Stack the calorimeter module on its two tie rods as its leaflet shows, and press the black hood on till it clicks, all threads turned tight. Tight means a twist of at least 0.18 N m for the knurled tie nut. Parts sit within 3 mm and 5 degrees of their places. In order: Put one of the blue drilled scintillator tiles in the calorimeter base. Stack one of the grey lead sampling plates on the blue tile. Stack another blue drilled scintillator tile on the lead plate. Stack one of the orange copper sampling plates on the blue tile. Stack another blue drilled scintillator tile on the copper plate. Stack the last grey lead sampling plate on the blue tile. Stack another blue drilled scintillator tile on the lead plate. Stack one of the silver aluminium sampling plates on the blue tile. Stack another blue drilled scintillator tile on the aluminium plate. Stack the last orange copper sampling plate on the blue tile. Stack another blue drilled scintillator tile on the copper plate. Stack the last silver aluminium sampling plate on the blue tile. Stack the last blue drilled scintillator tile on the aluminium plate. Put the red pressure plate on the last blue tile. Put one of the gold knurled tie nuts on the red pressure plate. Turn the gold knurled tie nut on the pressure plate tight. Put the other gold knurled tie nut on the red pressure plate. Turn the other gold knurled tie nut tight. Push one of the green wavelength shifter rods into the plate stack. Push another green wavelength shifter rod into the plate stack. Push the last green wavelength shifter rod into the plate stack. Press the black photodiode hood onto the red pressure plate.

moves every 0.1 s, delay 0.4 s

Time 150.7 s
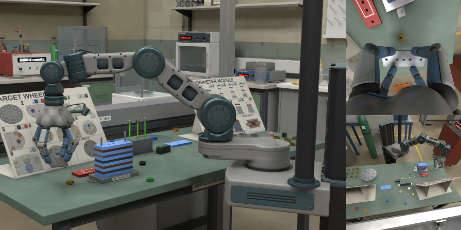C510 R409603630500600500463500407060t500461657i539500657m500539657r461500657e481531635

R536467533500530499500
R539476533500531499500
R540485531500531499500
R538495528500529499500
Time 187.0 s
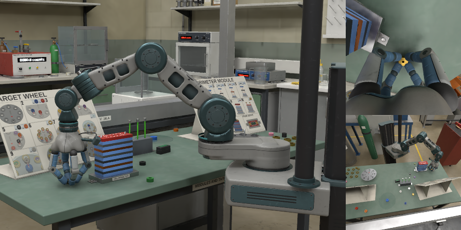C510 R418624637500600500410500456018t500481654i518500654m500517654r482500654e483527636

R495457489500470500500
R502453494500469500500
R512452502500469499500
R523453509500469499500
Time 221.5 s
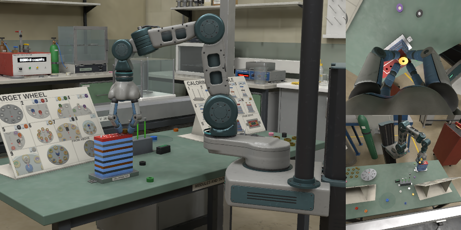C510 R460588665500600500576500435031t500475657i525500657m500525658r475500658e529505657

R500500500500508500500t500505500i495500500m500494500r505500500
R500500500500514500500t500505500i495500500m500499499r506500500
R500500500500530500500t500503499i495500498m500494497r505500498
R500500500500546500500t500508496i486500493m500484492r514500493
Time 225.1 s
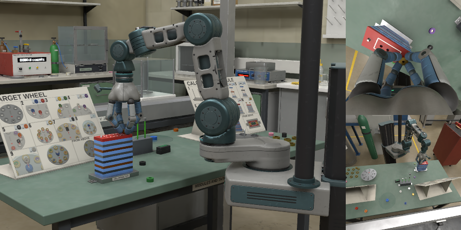C510 R460589665500600500587500550018t500482656i519500657m500518657r482500657e522506634

hold
hold
hold
R500498500500514500500
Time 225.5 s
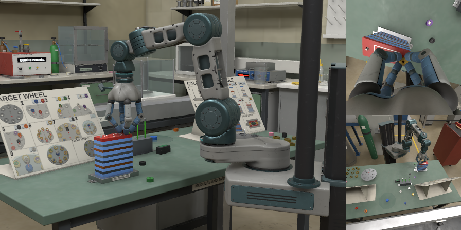C510 R460589665500600500597500526017t500482656i518500656m500518657r482500657e522506633

R500498500500527500500
R500498500500521500500
hold
hold
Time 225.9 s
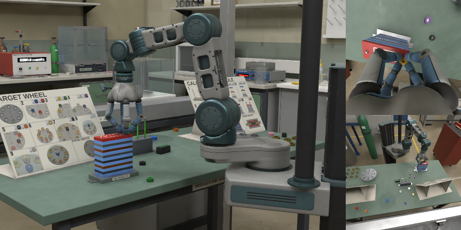C510 R460589665500600500598500518017t500482656i518500656m500518657r482500657e522506633

hold
hold
hold
R500496500
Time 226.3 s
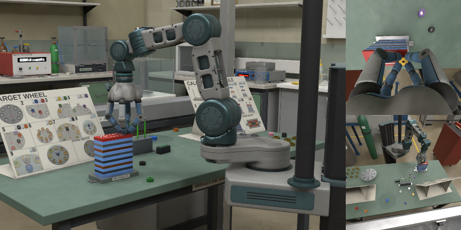C510 R460589665501600499600499492017t500482656i518500656m500518657r482500657e521506632

hold
hold
R500496500501515501500
R500496500501527501500
R500496500500520500500
R500496500500507500500
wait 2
R500496500500499500500t500511494i480500488m500480489r520500488
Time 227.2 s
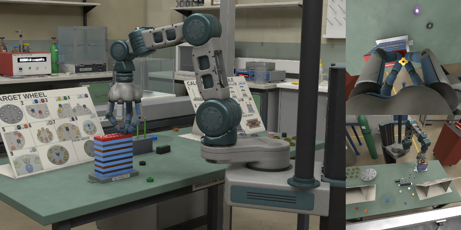C510 R460589665500600500596500473017t500482656i518500656m500518657r482500657e521506631

R500496500500495500500t500501500i499500500m500501500r499500500
R500496500500485501500t500498500i502500500m500502500r498500500
R500496500500474501500t500497500i503500500m500503500r497500500
R501497500500461500500i502500499m500501499
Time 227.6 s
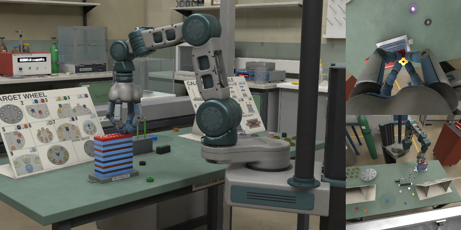C510 R460589665500600500594500467017t500482656i518500656m500518657r482500657e521506631

R501499500500452499500
R501500500500447499500t500501500
R500500500500446500500t500499500i501500500m500502500r498500500
R500500500499446500500t500498501i502500501
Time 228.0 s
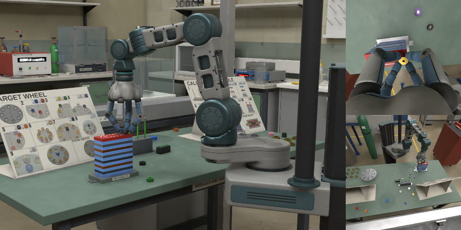C510 R460587665500600500599500487023t500480656i521500657m500522658r479500657e522506632

R500501500499446500500t500497501r497500500
R500501500500446500500m500502500
R501501500500446500500i502500500
R500501500500446500500
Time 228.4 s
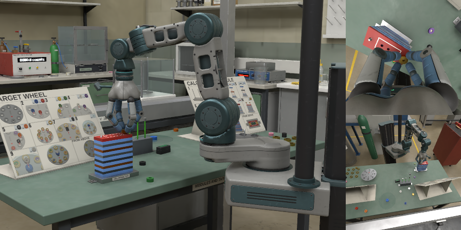C510 R460587665500600501587500550024t500479656i522500656m500522657r478500657e523505634

R500501501500449500500t500499500i501500500
R500500501500468500500
hold
hold
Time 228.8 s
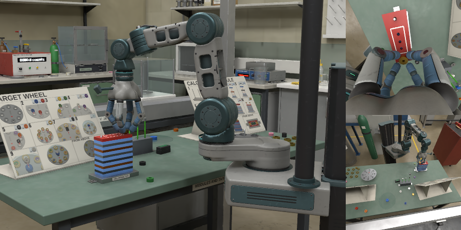C510 R460587665500600500515500599030t500476657i524500657m500525657r475500657e524505637

R500500500500500500500
hold
hold
R500500500500502500500t500504500i495500500m500496500r504500500
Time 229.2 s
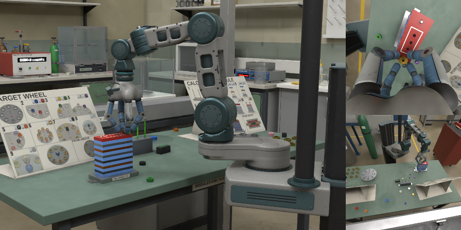C510 R460588665500600500467500594031t500475657i525500657m500525657r475500657e525505639

R500500500500503500500
R500500500500507500500m500496500r504500500
R500500500500514500500t500504500i495500500m500496500r504500500
R500500500500529500500i495500500m500496500r504500500
R500500500500544500500t500499500i501500500m500496500r499500500
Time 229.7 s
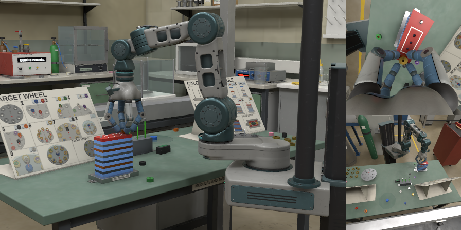C510 R460588665500600500468500595030t500476657i524500657m500525657r476500657e525505639

R500500500500552500500t500504497i491500495m500492496r508500496
R500500500500554500500t500511494i482500490m500484491r517500491
R500500500500553500500t500516492i475500486m500477487r524500487
R500499500500550500500i477500487
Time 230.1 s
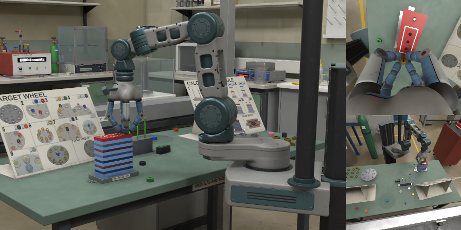C510 R460588665500600500491500600022t500480658i520500658m500520657r479500658e524505638

R500499500500532500500
hold
hold
hold
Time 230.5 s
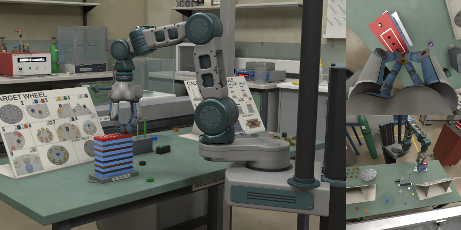C510 R460588665500600500563500578019t500481656i519500657m500519657r481500657e523505635

hold
hold
R500500500
hold
hold
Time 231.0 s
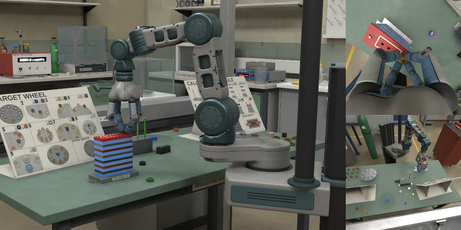C510 R460588665500600500582500557019t500481656i518500657m500519657r481500657e522506634

R500500500500502500500t500520489i468500479m500469479r532500479
R500500500500506500500t500523486i464500474m500465474r537500474
R500500500500520500500t500524486i463500474m500464474
R500500500500532500500t500523486r537500473
R500500499500525500500
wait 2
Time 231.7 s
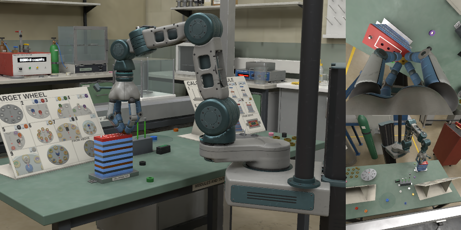C510 R460588665500600500584500554018t500482656i518500657m500518656r481500657e522506634

R500501500
Rt500516491i472500479m500473480r528500480
R500505500500508500500t500517490i471500478m500472479r529500479
R500505500500522500500
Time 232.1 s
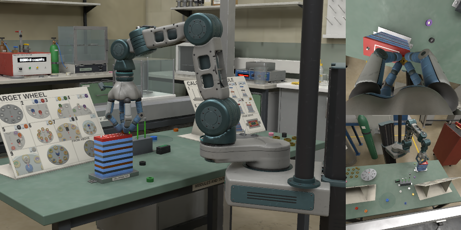C510 R460588665500600500597500526017t500482655i518500657m500518656r482500656e522506633

R500505500500524499500
R500505500500513499500
hold
hold
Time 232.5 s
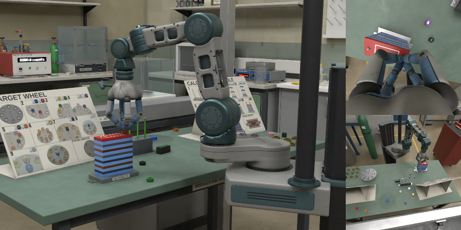C510 R460587665500600500598500521005t500488653i512500654m500512653r487500654e522506633

R500505500500515500500
R500505500500527500500
R500505500500521499500
hold
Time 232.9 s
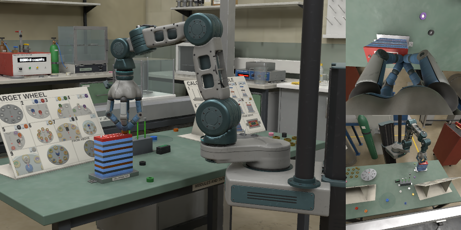C510 R460587665500600500600500500006t500488653i512500654m500512654r487500654e522506632

hold
hold
R500505500500498500500t500515491i473500480m500474481r526500481
R500505500500495500500t500504497i488500491m500488492r512500492
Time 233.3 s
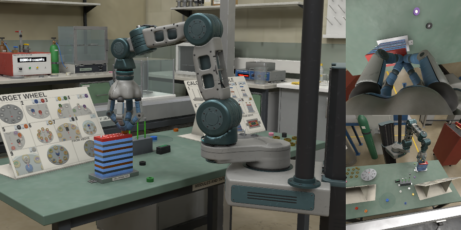C510 R460587665500600500597500475006t500487653i512500654m500512654r487500654e522506632

R500505500500485500500t500492503i506500501m500506501r495500501
R500504500500474499500t500488505i513500504m500513504r488500504
R500503500500463499500t500486506i515500505m500515505r486500505
R500503500499454499500t500490503i515500504m500515505r484500505
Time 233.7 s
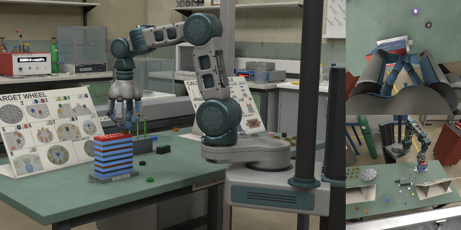C510 R460587665500600500597500476006t500487653i512500654m500512654r487500654e522506631

R500501500499450500500t500497500i507500501m500507502r489500503
R501499500500450500500t500501500i501500500m500501501r498500501
R500500500500451500500t500502500i498500500m500498500r503500500
R500501500500451500500r504500499
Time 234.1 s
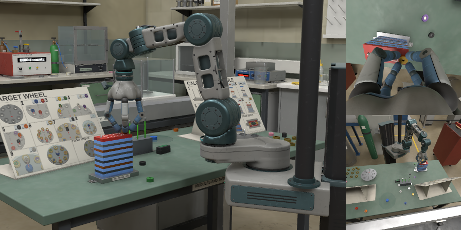C510 R460587665500600500598500517029t500475658i523500657m500524657r477500657e522506632

R500501501500451500500e501500503
R500501500500451500500i499500500
R500501499500450500500
R500501501499454500500
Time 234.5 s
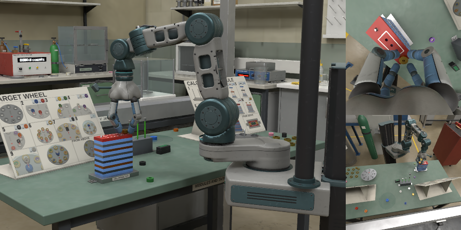C510 R460587665500600500561500579033t500475658i527500658m500526658r473500658e523505635

R500500501499471500500
hold
hold
hold
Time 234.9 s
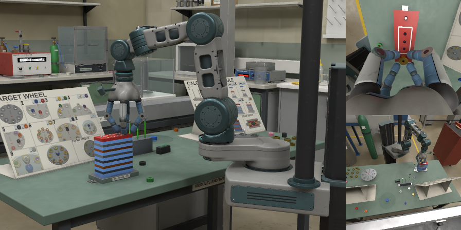C510 R460588665500600501493499600032t500475658i525500658m500526658r475500657e524505636

R500500501500500500500
hold
hold
R500500500500501500500t500506500i494500500m500494500r505500500
R500500500500503500500
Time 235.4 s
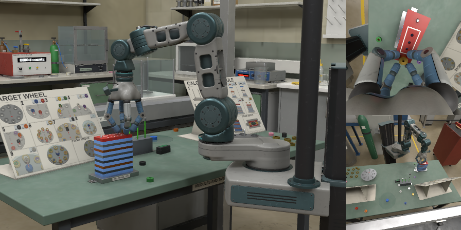C510 R460588665500600500476500597032t500475658i525500658m500526658r475500657e524505638

R500500500500508500500t500506500i494500500m500494500r505500500
R500500500500514500500t500501500i494500500m500494500r505500500
R500500500500529500500t500505497i494500497m500494497r505500497
R500500500500544500500t500511494i486500492m500485492r514500493
R500500500500552500500t500516492i478500487m500477487r522500488
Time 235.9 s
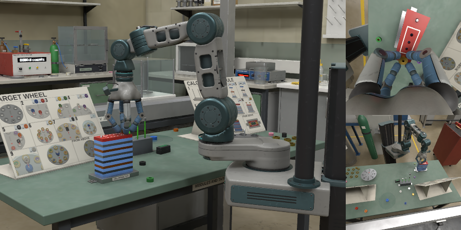C510 R460588665500600500478500597024t500479658i522500658m500522658r478500658e524505638

R500499500500554500500t500516492i477500486m500476486r523500487
R500499500501554500500i478500487
R500499500501550500500
R500499500500531500500
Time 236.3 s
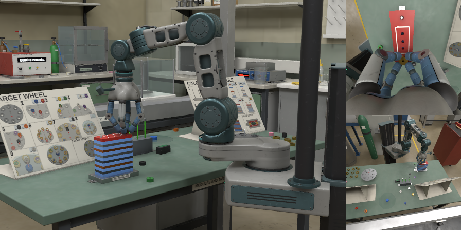C510 R460588665500600500518500598019t500481657i519500657m500519658r480500657e523505636

R500499500500512500500
hold
hold
R500499500500501500500t500518491i474500484m500472483r526500485
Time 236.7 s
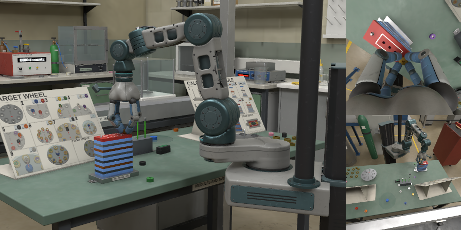C510 R460588665500600500577500564018t500482657i518500657m500519657r481500657e522506634

R500499500500505500500t500524485i465500475m500463473r535500475
R500499500500520500500t500525484i464500473m500462472r536500474
R500499500500532500500
R500499500500525500500
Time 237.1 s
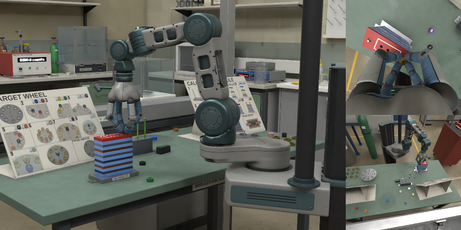C510 R460588665500600500587500549018t500482657i518500657m500519657r481500657e522506633

hold
hold
hold
R500498500500515501500
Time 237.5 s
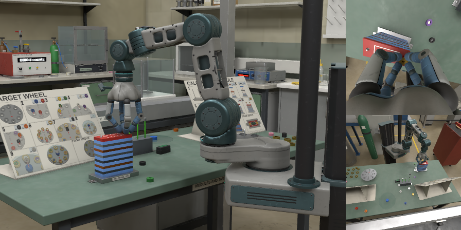C510 R460588665501600500598500520017t500483656i517500656m500518657r482500656e521506633

R500498500500527501500
R500499500501521500500
hold
R500499500500503500500
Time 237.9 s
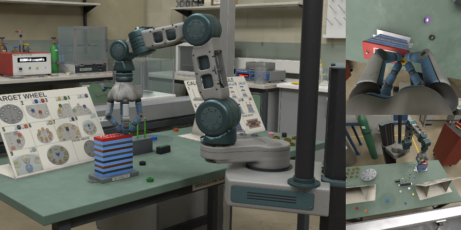C510 R460588665501600500599499517017t500483656i517500656m500518657r482500656e521506633

hold
hold
Rt500513494i480500489m500479488r520500489
R501498500t500499500i501500500m500501500r499500500
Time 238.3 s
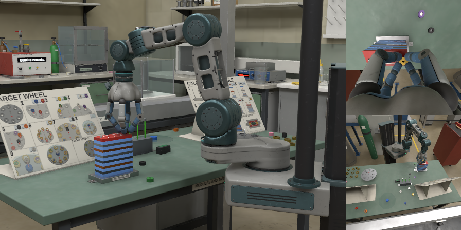C510 R460588665500600500600500492017t500483656i518500657m500519657r481500656e521506632

Rt500498500i502500500m500502500r498500500
Rt500496500i504500500m500504500r496500500
Rt500491500i510500500m500510500r490500500
R500500500t500489500i511500500r490500500
Rt500492500i507500500r494500500
Rt500497500
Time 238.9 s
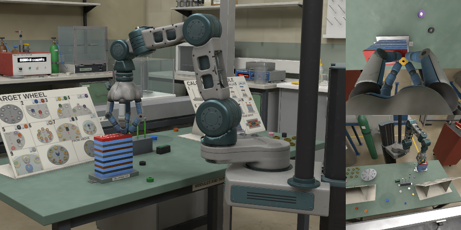C510 R460588665500600500600500491022t500480657i520500657m500521658r479500657e521506632

R500495499
R500486500
R502482501500497500500
R504486503500492500500
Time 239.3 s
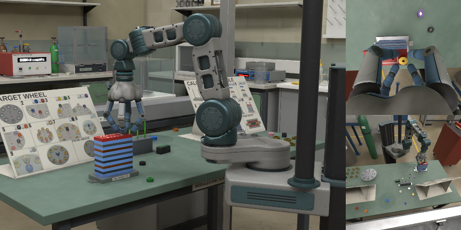C510 R460588665500600500600500490041t500470657i530500657m500530658r470500657e521506632

R514492510500485500500
R529494521500478500500
R543495531500474500500
R550497538500476500500
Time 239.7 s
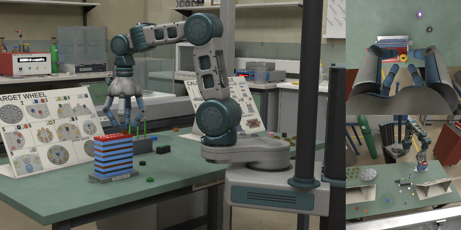C510 R460583665500600500600500492043t500469657i530500657m500531658r470500657e522506631

R551500540500478499500
R551501541500480499500
R551502542500482499500
R551503543500483499500
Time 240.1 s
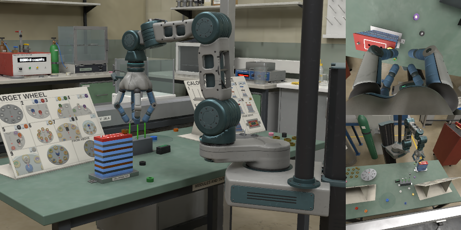C510 R471580673499600500598501521043t500469657i530500657m500531658r470500657e530505632

R551503543500483499500
R551504542500484499500
R551504542500484499500
R551505542500485499500
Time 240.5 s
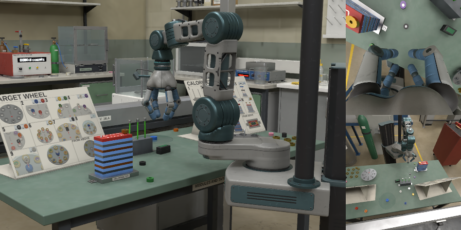C510 R493580690499600500587501549043t500469657i530500657m500531658r470500657e537505633

R551505542500485499500
R551506542501485499500
R551507541501485500500
R551507540501485500500
